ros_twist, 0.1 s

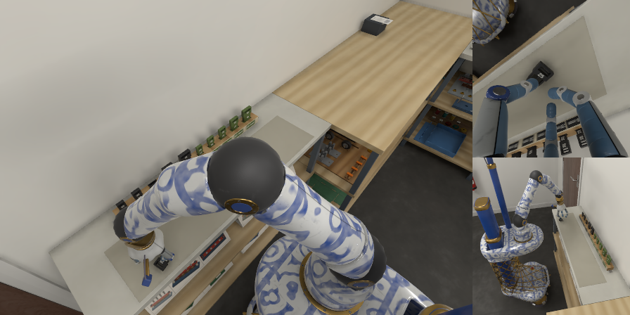R 465 268 51, 16 1 -99, 88 45 15, 28, tips 0 -33 147, 2 1 143, -27 16 147. Base. Camera 101 283 793, 45 -45 -77, -73 -69 -2

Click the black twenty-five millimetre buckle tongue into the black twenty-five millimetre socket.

twist: {linear: {x: -0.049, y: 0.053, z: -0.043}, angular: {x: -0.61, y: 0.29, z: 0.64}}
gripper: {position: 0.028}
thumb: {thumb_x: 0.000, thumb_y: 0.000, thumb_z: 0.000}
index: {index_x: 0.000, index_y: 0.000, index_z: 0.000}
middle: {middle_x: 0.000, middle_y: 0.000, middle_z: 0.000}
cmd_vel: {linear: {x: 0.000, y: 0.000}, angular: {z: 0.00}}
